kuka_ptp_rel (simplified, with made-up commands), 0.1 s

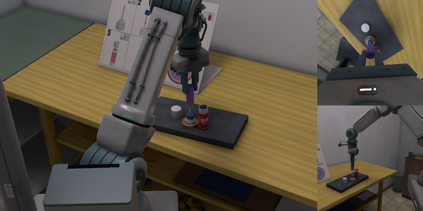R joints 36 38 24 94 -19 52 -35, 577 -176 163, 0 0 -100, 50 -86 0, 23. Torso joints 566. Base. Camera -708 -140 993, 82 4 -57, 1 -100 -5

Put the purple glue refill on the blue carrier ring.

PTP_REL {A1 -0.07, A2 0.33, A3 -0.15, A4 0.13, A5 -0.15, A6 -0.46, A7 0.08}
GRIP(19.1)
